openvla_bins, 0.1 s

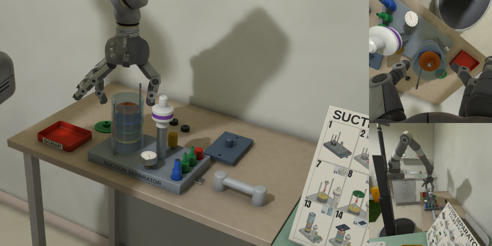R -153 -68 1388, -6 88 47, -100 -5 -4, 102, tips 0 -63 176, 30 125 157, 0 61 178, -30 124 157. Base. Camera 782, 6 -88 -47

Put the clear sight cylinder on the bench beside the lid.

128 130 129 128 128 128 171 128 128 128 128 128 128 128 128 128 128 128 128 128 128 128
